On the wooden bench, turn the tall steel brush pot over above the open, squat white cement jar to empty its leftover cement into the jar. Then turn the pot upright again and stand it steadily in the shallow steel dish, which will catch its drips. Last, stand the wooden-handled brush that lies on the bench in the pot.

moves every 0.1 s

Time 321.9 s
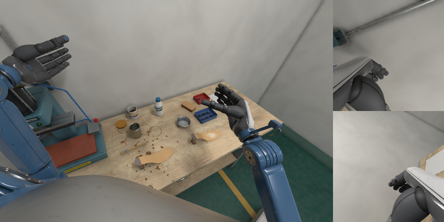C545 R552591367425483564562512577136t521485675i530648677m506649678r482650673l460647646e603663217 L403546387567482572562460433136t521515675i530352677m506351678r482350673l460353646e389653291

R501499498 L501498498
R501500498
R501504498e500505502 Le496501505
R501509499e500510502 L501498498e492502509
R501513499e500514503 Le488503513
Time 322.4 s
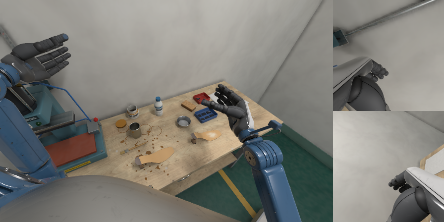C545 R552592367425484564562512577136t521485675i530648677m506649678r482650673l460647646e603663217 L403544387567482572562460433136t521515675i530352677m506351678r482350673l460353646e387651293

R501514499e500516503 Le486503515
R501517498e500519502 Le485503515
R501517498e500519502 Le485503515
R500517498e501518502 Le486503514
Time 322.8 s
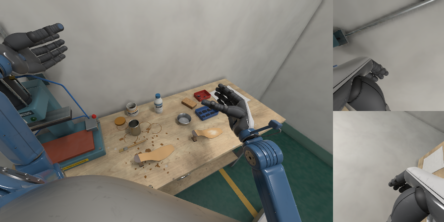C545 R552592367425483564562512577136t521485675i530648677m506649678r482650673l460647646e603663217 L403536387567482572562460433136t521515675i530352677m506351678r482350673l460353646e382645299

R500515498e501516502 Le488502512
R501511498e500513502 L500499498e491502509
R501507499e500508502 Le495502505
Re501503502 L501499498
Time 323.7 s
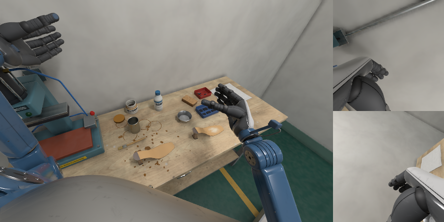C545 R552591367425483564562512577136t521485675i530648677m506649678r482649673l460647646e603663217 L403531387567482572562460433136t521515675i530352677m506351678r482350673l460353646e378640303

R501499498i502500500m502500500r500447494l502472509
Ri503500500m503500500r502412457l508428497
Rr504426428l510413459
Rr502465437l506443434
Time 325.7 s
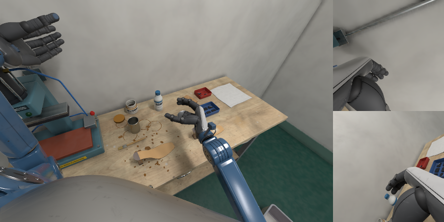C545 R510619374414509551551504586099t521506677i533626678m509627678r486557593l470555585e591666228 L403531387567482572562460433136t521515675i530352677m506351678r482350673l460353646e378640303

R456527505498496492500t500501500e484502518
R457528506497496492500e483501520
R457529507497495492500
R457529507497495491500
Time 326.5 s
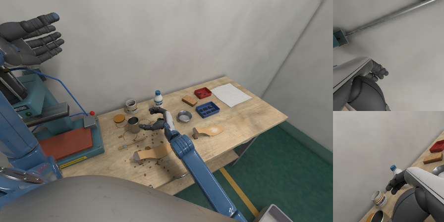C545 R474645381413532537539500592098t521507677i533626678m509626678r486557593l470555585e577666244 L403531387567482572562460433136t521515675i530352677m506351678r482350673l460353646e378640303

R472521509498497493500e488495523
R480515506498497495500e490496518
R488509503499498496500e493497513
R494504501e496497508
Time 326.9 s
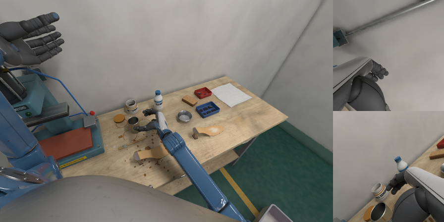C545 R466652383414538533536500593098t521507677i533626678m509626678r486557593l470555585e573665250 L403530387567482572562460433136t521515675i530352677m506351678r482350673l460353646e378640303

Re498498505
hold
hold
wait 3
R502498498
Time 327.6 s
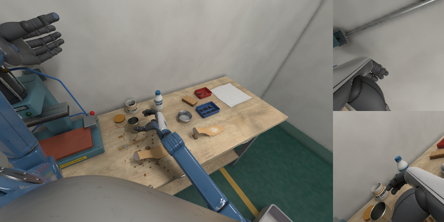C545 R465652384414539533536500593098t521507677i533626678m509626678r486557593l470555585e573664251 L403530387567482572562460433136t521515675i530352677m506351678r482350673l460353646e378640303

hold
R501498498
hold
hold
R499501500
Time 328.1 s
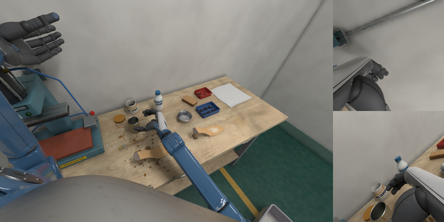C545 R466652383414539533536500593098t521507677i533626678m509626678r486557593l470555585e573664251 L403530387567482572562460433136t521515675i530352677m506351678r482350673l460353646e378640303

R497504501
R492508503
R488513504
R484516506
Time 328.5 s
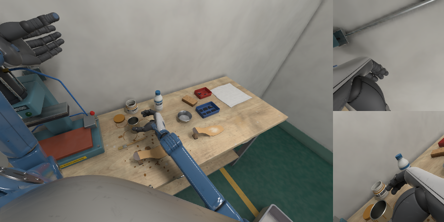C545 R462656385414539533536500593098t521507677i533626678m509626678r486557593l470555585e570665251 L403530387567482572562460433136t521515675i530352677m506351678r482350673l460353646e378640303

R483517506
R483516506e488497510
R485513505e495495514
R490508504e499495513
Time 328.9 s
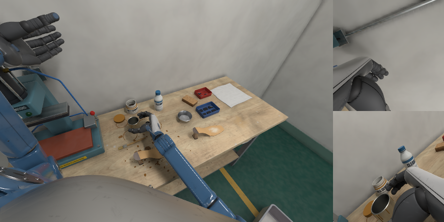C545 R455663388414539533536500593098t521507677i533626678m509626678r486557593l470555585e566664254 L403531387567482572562460433136t521515675i530352677m506351678r482350673l460353646e378640303

R494505501e500496510
Re500497507
hold
R501498499
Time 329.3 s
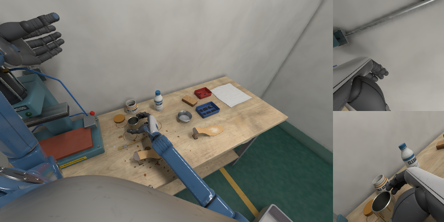C545 R454665389414539533536500593098t521507677i533626678m509626678r486557593l470555585e566663256 L403531387567482572562460433136t521515675i530352677m506351678r482350673l460353646e378640303

Ri500498500m500498500
Rt500504500i500495500m500495500
Rt500507500i500491500m500492500
Rt500510500i500490500m500490500
Rt500510500i500489500m500489500
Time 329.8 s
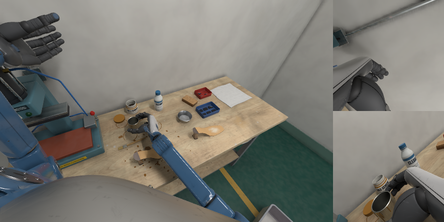C545 R454665389414539533536500593083t521513677i533617678m509618678r486557593l470555585e566663256 L403531387567482572562460433136t521515675i530352677m506351678r482350673l460353646e378640303

Rt500510500i500489500m500489500
Rt500510500i500489500m500489500
Rt500509500i500489500m500489500
Rt500497500i500501500m500494500
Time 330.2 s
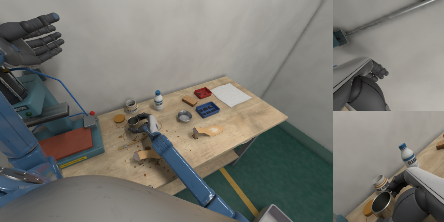C545 R454665389414539533536500593063t521522677i534606678m509606678r486557593l470555585e566663256 L403531387567482572562460433136t521515675i530352677m506351678r482350673l460353646e378640303

Rt500509498i500496499m500497498r500501499l500500498
Rt501521496i499492498m500494497r500500496l501500496
Rt502530494i499487497m500490496r500500496l501501496
Rr500500496l501501496
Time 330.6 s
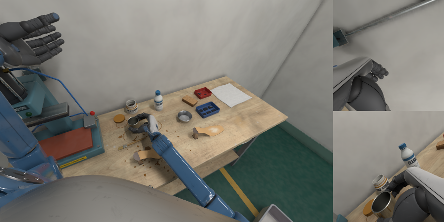C545 R454665389414539533536500593061t521523676i534606678m509605678r486557590l470556581e566663256 L403531387567482572562460433136t521515675i530352677m506351678r482350673l460353646e378640303

Rt502528495i499484497m499486496r500500496l501501496
Rr500500496
Rr500501496l500501497
Rr499501496l500501497
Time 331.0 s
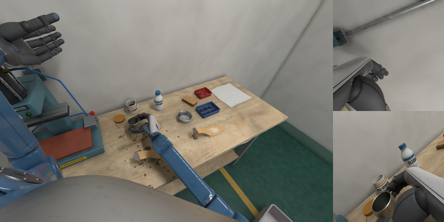C545 R454665389414539533536500593060t521523676i534605678m509605678r486557585l470557577e566663256 L403531387567482572562460433136t521515675i530352677m506351678r482350673l460353646e378640303

R500498499
R500496499r499501496l500501497
R500491499
R501483499
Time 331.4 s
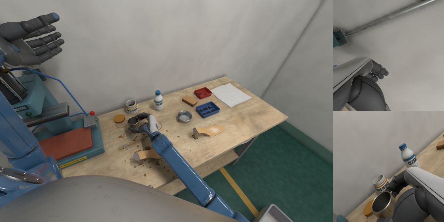C545 R454664389414539533536500593060t521523676i534605678m509605678r486558581l469558574e566663257 L403531387567482572562460433136t521515675i530352677m506351678r482350673l460353646e378640303

R501476500t503528495r500502499l500501499
R501469503500500499500e505492520
R500463506501500498500e513485532
R500460512503500495500r500502499e511481538
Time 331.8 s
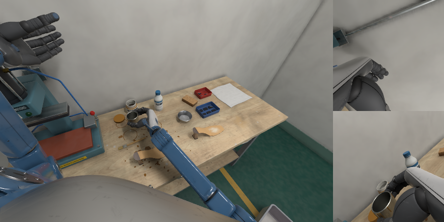C545 R454652391415540534537499593060t521523676i534605678m509605678r486560580l469559573e568660263 L403530387567482572562460433136t521515675i530352677m506351678r482350673l460353646e378640303

R501461518504500493500e511476544
R500464525505500491500e516467553
R500469530507500490500e519458559
R499477535508500488500e518452560
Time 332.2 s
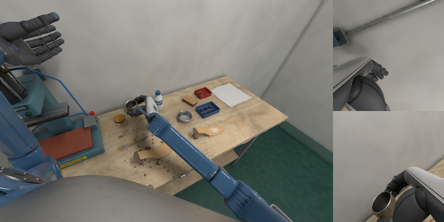C545 R454638401420547538536488592060t521523676i534605678m509605678r486561579l469560573e575648283 L403531387567482572562460433136t521515675i530352677m506351678r482350673l460353646e378640303

R500485537508501486500e513448557
R499491539509501485500e508446552
R499496538509501484500e502446547
R498503535509501483500t504528495i498485498e496449542
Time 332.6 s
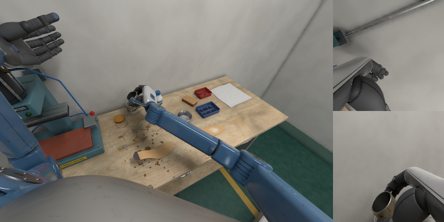C545 R454636418432558545533469589060t521523676i534605678m509605678r486561579l469560573e579627304 L403531387567482572562460433136t521515675i530352677m506351678r482350673l460353646e378640302

R498506533509501484500e491451536
R498511530509501484500e485459528
R498512527509501484500e478472519
R498514521508501485500e476485511
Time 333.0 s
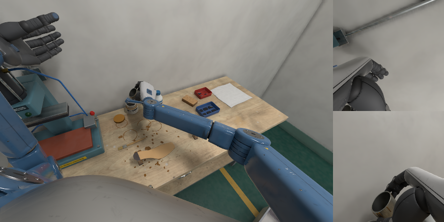C545 R454640432447565554525451584060t522523676i533605678m509605678r486561579l469560573e574610315 L403531387567482572562460433136t521515675i530352677m506351678r482350673l460353646e378640302

R498513516507501487500
R499509510506501490500
R499506505504500494500
R500502500502500497500
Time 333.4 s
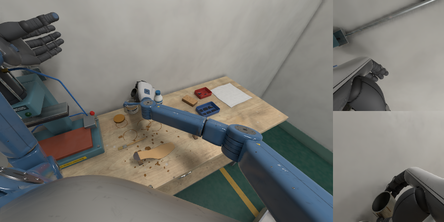C545 R454645438457568559517442579060t522523676i533605678m509605678r486561579l469560573e568608317 L403531386567482572562460433136t521515675i530352677m506351678r482350673l460353646e378640302

hold
hold
hold
R499499498501500498500
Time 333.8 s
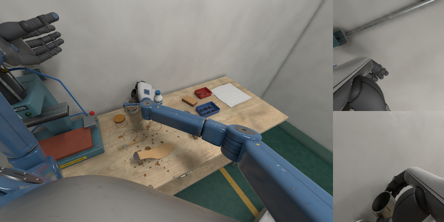C545 R454645439458568560517441579060t522523676i533605678m509605678r486561579l469560573e568608317 L403530386567482572562460433136t521515675i530352677m506351678r482350673l460353646e378640303

R498499498502499496500
R496498497505498492500
R495498496508497488500
R493498495510496486500t501529495m500487497e490502499
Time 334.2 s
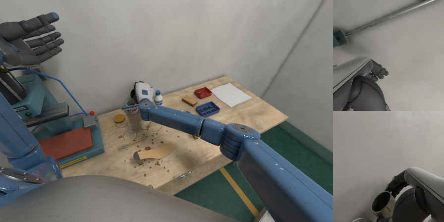C545 R452645438464569563508435575060t522523676i533605678m509604678r486561579l469560573e567607318 L403531387567482572562460433136t521515675i530352677m506351678r482350673l460353646e378640302

R493499495511495485500e490505498
R492499494511495485500e490505497
R493499494511496484500e489508496
R493498494511497484500e488507496
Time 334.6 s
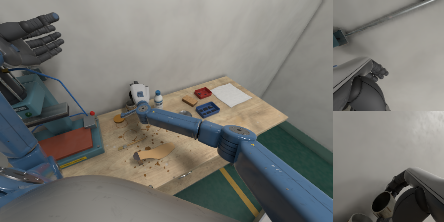C545 R449646437475566571487425565060t522523676i533605678m509604678r486561579l469560573e564609316 L403531386567482572562460433136t521515675i530352677m506351678r482350673l460353646e378640302

R494498495510498485500e489507496
R494497495510498487500e489507496
R495499495509498488500e490506497
R495498494509498489500e491506496
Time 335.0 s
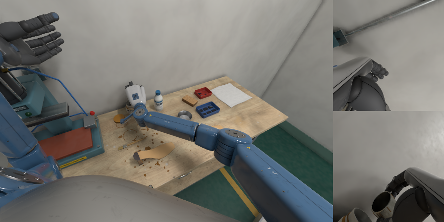C545 R447645436486560579469421554060t522523676i534605678m509604678r486561579l469560573e561612315 L403530387567482572562460433136t521515675i530352677m506351678r482350673l460353646e378640303

R495497495508498489500e491508495
R495497495508498490500e492505496
R495497495508498490500e493500499
R496496495508498490500e493502498
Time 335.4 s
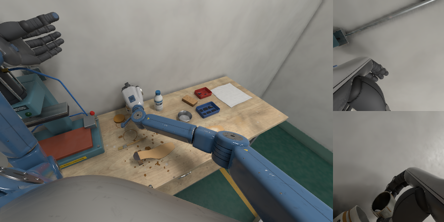C545 R445645435493552585455422544060t522523676i534605678m509604678r486561579l469560573e559614314 L403530387567482572562460433136t521515675i530352677m506351678r482350673l460353646e378640303

R497496495508498490500e493507496
R497495495508498490500e494504497
R497493495508498490500e495498501
R496492495508498490500e495500500
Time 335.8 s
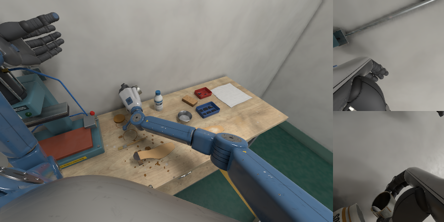C545 R444643434498543590442426534060t522523676i534605678m509604678r486561579l469560573e558615313 L403531387567482572562460433136t521515675i530352677m506351678r482350673l460353646e378640303

R497492495508498490500e495505497
R497491495508498490500e495503498
R497490495509498490500
R497491495509498490500e496500500
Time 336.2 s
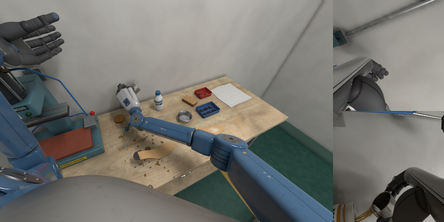C545 R442639433501532595431432524060t522523676i534605678m509604678r486561579l469560573e558616313 L403531387567482572562460433136t521515675i530352677m506351678r482350673l460353646e378640302

R497491495508498490500e496504498
R497491495508498490500e497502499
R497490495509498491500e498496502
R498490495509498491500e498493504
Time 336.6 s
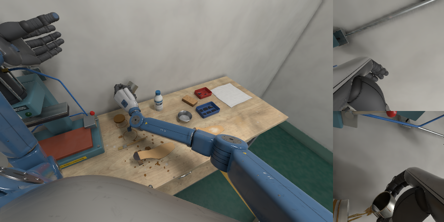C545 R441636432502521598421441514060t522523676i534605678m509604678r486561579l469560573e559617312 L403530387567482572562460433136t521515675i530352677m506351678r482350673l460353646e378640303

R498490495509498490500e498498501
R497491495510498489500e498503498
R497492495510498489500e498501500
R498492495511498489500e499495503
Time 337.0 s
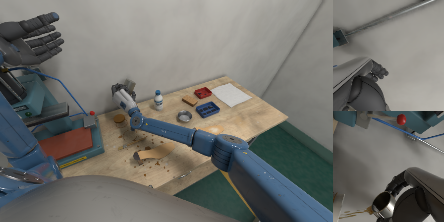C545 R439632430502507600412453505060t522523676i534605678m509604678r486561579l469560573e559617312 L403530387567482572562460433136t521515675i530352677m506351678r482350673l460353646e378640303

R498492495511497489500e499497501
R498494495511497488500e498502499
R498496495511498488500e498501500
R499499495511498489500e497501500
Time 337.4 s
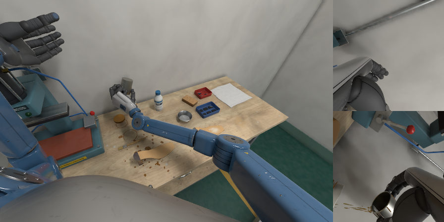C545 R438629429498491600405469496060t522523676i534605678m509604678r486561579l469560573e560617312 L403530387567482572562460433136t521515675i530352677m506351678r482350673l460353646e378640303

R499500496510498490500e497502498
R500501497507498493500t500529495e496502498
R500499497505499496500
R501498498
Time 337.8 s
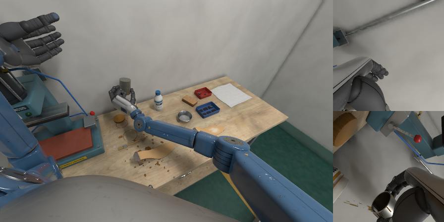C545 R437630428495481598402480491060t521523676i534605678m509604678r486561579l469560573e561618311 L403531387567482572562460433136t521515675i530352677m506351678r482350673l460353646e378640302

hold
hold
hold
hold
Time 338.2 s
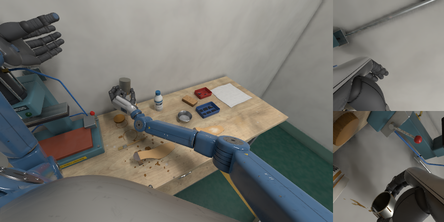C545 R437630428495480598402481491060t521523676i534605678m509605678r486561579l469560573e561618311 L403531387567482572562460433136t521515675i530352677m506351678r482350673l460353646e378640302

hold
hold
hold
hold
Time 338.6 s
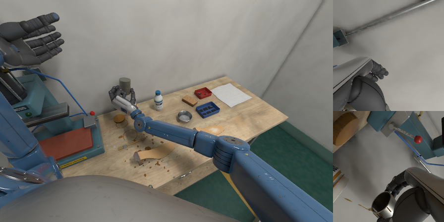C545 R437630428495480598402481491060t521523676i534605678m509605678r486561579l469560573e561618311 L403531387567482572562460433136t521515675i530352677m506351678r482350673l460353646e378640302

hold
hold
hold
hold
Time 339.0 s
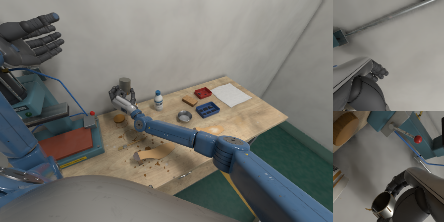C545 R437630428495480598402481491060t521523676i534605678m509605678r486561579l469560573e561618311 L403531387567482572562460433136t521515675i530352677m506351678r482350673l460353646e378640302

Rt502529495
hold
hold
hold
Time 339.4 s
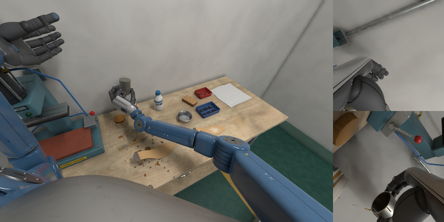C545 R437630428495480598402481491060t521523676i534605678m509604678r486561579l469560573e561618311 L403531387567482572562460433136t521515675i530352677m506351678r482350673l460353646e378640302

hold
hold
hold
hold
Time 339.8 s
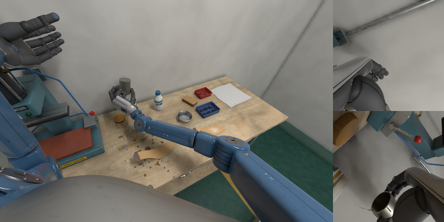C545 R437630428495480598402481491060t521523676i534605678m509604678r486561579l469560573e561618311 L403531387567482572562460433136t521515675i530352677m506351678r482350673l460353646e378640302

hold
hold
hold
hold
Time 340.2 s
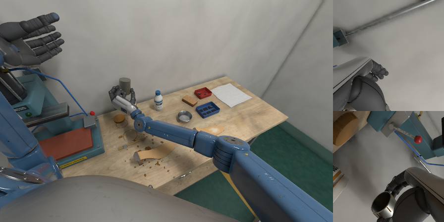C545 R437630428495480598402481491060t521523676i534605678m509604678r486561579l469560573e561618311 L403531387567482572562460433136t521515675i530352677m506351678r482350673l460353646e378640302

hold
hold
hold
hold
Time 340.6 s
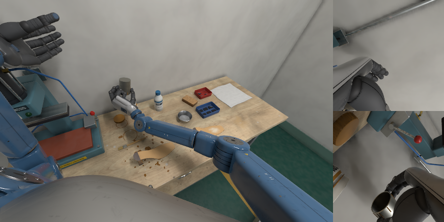C545 R437630428495480598402481491060t521523676i534605678m509604678r486561579l469560573e561618311 L403531387567482572562460433136t521515675i530352677m506351678r482350673l460353646e378640302

hold
hold
R501497498499500501500
R501496498497500503500
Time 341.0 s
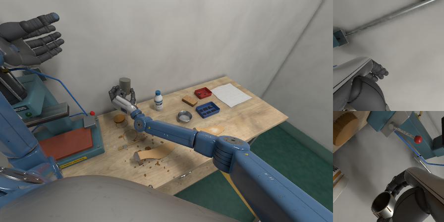C545 R437630428495481598402480491060t521523676i534605678m509604678r486561579l469560573e561618311 L403531387567482572562460433136t521515675i530352677m506351678r482350673l460353646e378640302

R502495499493501507500
R502495501490503510500t503529495m499486496
R503497501488503513500
R504500501487503514500
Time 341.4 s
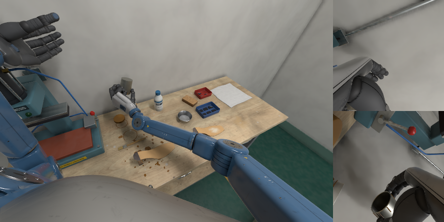C545 R438630429499494600406466497060t522523677i534605678m509604678r486561579l469560573e559621309 L403531387567482572562460433136t521515675i530352677m506351678r482350673l460353646e378640303

R505503502488504515500
R505505502488504515500e488507494
R505507502488504515500e492499501
R506508503488503515500e493497502
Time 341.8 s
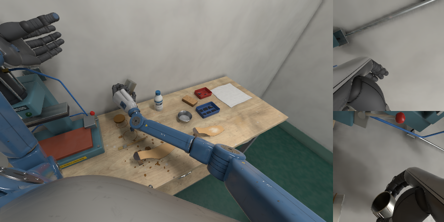C545 R440633431504513599416447510060t522523677i533605678m509604678r486561579l469560573e557624307 L403531387567482572562460433136t521515675i530352677m506351678r482350673l460353646e378640303

R506509503488503515500e492499500
R507510503488503516500e494496502
R507510502489503515500e494498502
R508509503489504515500e495497502
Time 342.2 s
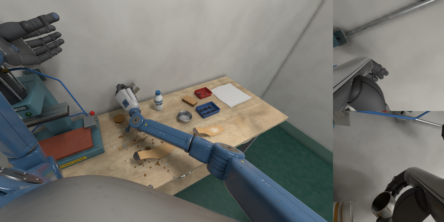C545 R443639432502530595430432523060t522523677i533605678m509604678r486561579l469560573e556624307 L403531387567482572562460433136t521515675i530352677m506351678r482350673l460353646e378640303

R507508503488503515500e495495504
R507506504488503515500t500529495i499485497m500487496e496496503
R508504503488503515500e499494504
R508502503488503515500e499494504
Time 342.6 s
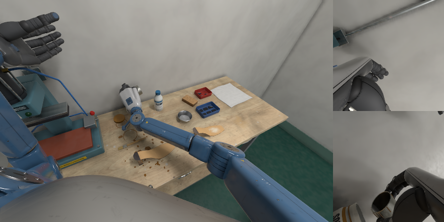C545 R445644434498546589449423539060t522523677i534605678m509604678r486561579l469560573e557623308 L403530387567482572562460433136t521515675i530352677m506351678r482350673l460353646e378640303

R508499504489503515500e500493504
R508500503489503516500e501492506
R509498503489503516500e502494505
R509498503489503516500e503492505
